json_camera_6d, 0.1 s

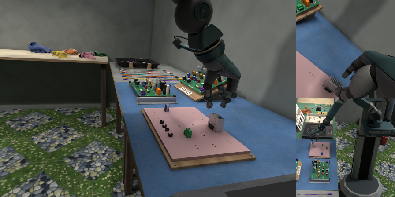R 186 12 458, -6 93 35, 98 -2 22, 14, tips 15 26 124, 15 67 125, 7 43 74. Base. Camera 1044, 8 -94 -33
{"arm": {"position": [0.186, 0.012, 0.458], "rotation": [-0.210, -0.355, 0.911, 0.975, -0.015, 0.219], "gripper": 0.014, "thumb": [0.015, 0.026, 0.124], "index": [0.015, 0.067, 0.125], "middle": [0.007, 0.043, 0.074]}, "base": [0.000, 0.000, 0.000]}

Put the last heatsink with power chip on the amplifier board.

{"arm": {"position": [0.187, 0.014, 0.459], "rotation": [-0.212, -0.357, 0.910, 0.975, -0.016, 0.221], "gripper": 0.014, "thumb": [0.015, 0.027, 0.124], "index": [0.015, 0.067, 0.125], "middle": [0.007, 0.043, 0.074]}, "base": [0.000, 0.000, 0.000]}
